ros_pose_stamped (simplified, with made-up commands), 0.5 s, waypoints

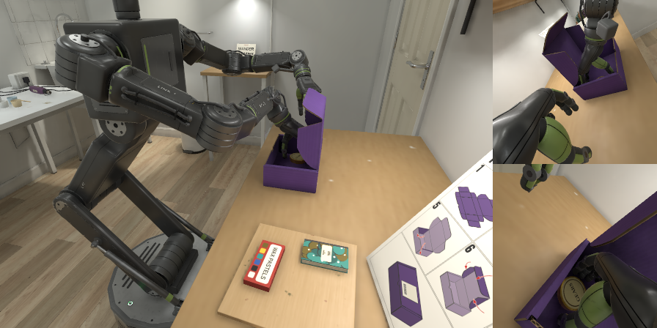R 488 131 800, 1 0 -100, 99 16 1, 72, tips 15 3 124, 21 90 125, 4 90 125, -13 90 122, -27 90 109. L 489 318 885, 9 -19 -98, -43 88 -21, 63, tips 15 -8 124, 23 -86 125, 6 -86 125, -10 -40 67, -21 -39 60. Base. Camera 545 -741 1241, -23 84 -48, 97 26 -1
right_pose: {position: {x: 0.4884, y: 0.1311, z: 0.7999}, orientation: {x: 0.649, y: 0.761, z: 0.002, w: 0.005}}
right_gripper: {position: 0.0716}
right_thumb: {thumb_x: 0.0151, thumb_y: 0.0033, thumb_z: 0.1241}
right_index: {index_x: 0.0211, index_y: 0.0897, index_z: 0.1251}
right_middle: {middle_x: 0.0039, middle_y: 0.0901, middle_z: 0.1254}
right_ring: {ring_x: -0.0126, ring_y: 0.0903, ring_z: 0.1220}
right_little: {little_x: -0.0270, little_y: 0.0898, little_z: 0.1090}
left_pose: {position: {x: 0.4888, y: 0.3184, z: 0.8848}, orientation: {x: -0.223, y: 0.969, z: -0.104, w: 0.023}}
left_gripper: {position: 0.0633}
left_thumb: {thumb_x: 0.0152, thumb_y: -0.0077, thumb_z: 0.1242}
left_index: {index_x: 0.0233, index_y: -0.0858, index_z: 0.1252}
left_middle: {middle_x: 0.0061, middle_y: -0.0862, middle_z: 0.1250}
left_ring: {ring_x: -0.0098, ring_y: -0.0400, ring_z: 0.0666}
left_little: {little_x: -0.0213, little_y: -0.0390, little_z: 0.0601}
base: {forward: 0.0000, left: 0.0000, turn_left: 0.000}

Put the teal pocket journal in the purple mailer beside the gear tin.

right_pose: {position: {x: 0.4879, y: 0.1313, z: 0.8107}, orientation: {x: 0.649, y: 0.761, z: 0.002, w: 0.006}}
right_gripper: {position: 0.0711}
right_thumb: {thumb_x: 0.0151, thumb_y: 0.0041, thumb_z: 0.1241}
right_index: {index_x: 0.0211, index_y: 0.0906, index_z: 0.1251}
right_middle: {middle_x: 0.0039, middle_y: 0.0899, middle_z: 0.1253}
right_ring: {ring_x: -0.0126, ring_y: 0.0900, ring_z: 0.1220}
right_little: {little_x: -0.0273, little_y: 0.0918, little_z: 0.1084}
left_pose: {position: {x: 0.4889, y: 0.3185, z: 0.8847}, orientation: {x: -0.223, y: 0.969, z: -0.104, w: 0.023}}
left_gripper: {position: 0.0632}
left_thumb: {thumb_x: 0.0144, thumb_y: -0.0073, thumb_z: 0.1242}
left_index: {index_x: 0.0233, index_y: -0.0865, index_z: 0.1252}
left_middle: {middle_x: 0.0061, middle_y: -0.0865, middle_z: 0.1249}
left_ring: {ring_x: -0.0096, ring_y: -0.0400, ring_z: 0.0661}
left_little: {little_x: -0.0207, little_y: -0.0389, little_z: 0.0598}
base: {forward: 0.0000, left: 0.0001, turn_left: 0.000}
